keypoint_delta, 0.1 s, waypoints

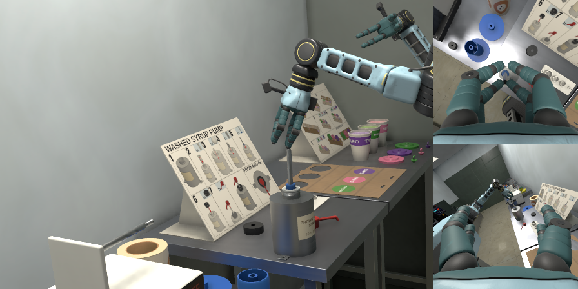R 528 83 1900, -61 7 -79, -69 44 57, 112, tips 19 -66 131, 19 66 131, -19 66 131, -19 -66 131. L 133 300 1360, -39 92 1, 3 0 100, 4, tips 19 11 131, 19 -9 131, -19 -11 131, -19 9 131. Base. Camera 1389, -2 21 98, 100 9 0

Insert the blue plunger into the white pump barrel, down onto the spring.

R500500500501500500500500500 L500507501499500494500500503t500496500i500505500m500504500r500495500
